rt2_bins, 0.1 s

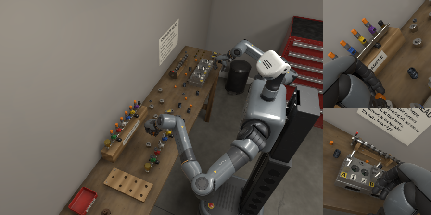R 342 -522 160, 1 1 -100, 92 -40 0, 36, tips 17 21 123, 26 73 125, 6 73 124, -13 40 66. L 570 166 121, 1 -1 -100, -93 37 -1, 5, tips 17 -32 123, 24 -56 125, 6 -52 124, -13 -41 57. Base. Camera 211 963 1194, 26 -66 -71, -93 -36 0

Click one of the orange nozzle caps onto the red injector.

0 128 128 128 128 128 128 159 128 128 128 128 128 128 128 128 128 128 128 128 119 143 132 127 128 131 255 128 128 128 128 128 128 128 128 128 128 128 128 128 128 128
